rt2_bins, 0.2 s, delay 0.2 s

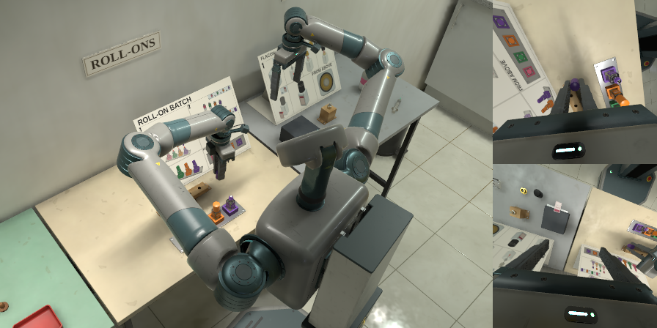R 454 -484 1117, 0 -1 -100, 0 100 -1, 128. L 488 -176 890, 1 0 -100, -93 38 -1, 22. Base. Camera -239 694 2137, 40 -56 -72, -78 -63 6

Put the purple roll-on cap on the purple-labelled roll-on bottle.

0 128 128 128 128 128 128 0 113 135 135 128 129 207 255 128 128 128
